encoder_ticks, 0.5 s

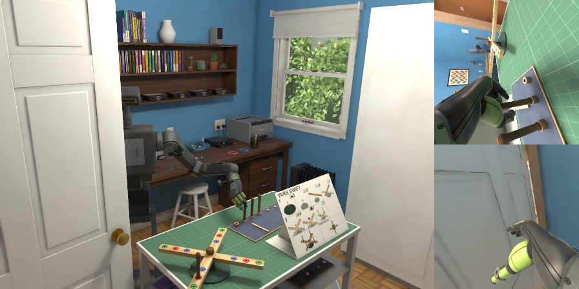R joints 68 78 -9 139 -112 87 -74, 391 -281 536, 70 51 -50, 69 -66 29, 96, tips 15 -12 123, 21 106 124, 4 106 125, -13 107 122, -28 104 102. L joints -35 31 55 114 70 -58 -81, 299 568 100, 40 52 -75, -79 61 0, 15, tips 15 -25 123, 15 -67 125, 7 -44 74, -10 -40 66, -21 -39 59. Torso joints 460. Base. Camera 1803 33 886, -93 24 -27, 25 97 1
2816,2932,1948,3626,779,3037,1205,96,15,-12,123,21,106,124,4,106,125,-13,107,122,-28,104,102,1650,2401,2671,3345,2841,1384,1121,15,15,-25,123,15,-67,125,7,-44,74,-10,-40,66,-21,-39,59,460,0,0,2048

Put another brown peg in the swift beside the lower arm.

2816,2932,1948,3626,779,3037,1205,96,15,-12,123,21,106,124,4,106,125,-13,107,122,-28,104,102,1654,2403,2666,3334,2842,1390,1113,18,15,-26,124,15,-68,125,6,-44,74,-10,-40,67,-21,-39,60,460,0,0,2048
